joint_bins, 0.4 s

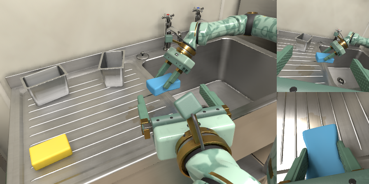R joints 78 63 -67 123 90 -63 -148, 524 -176 358, 49 51 -70, 72 -70 -1, 52. L joints 36 44 4 143 -110 67 -16, 416 140 550, 48 -88 -7, -88 -48 4, 110. Torso joints 261. Camera 352 449 801, 32 -73 -60, -94 -35 -7

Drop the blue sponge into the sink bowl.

126 142 130 135 132 130 127 117 129 128 128 129 127 128 129 255 128
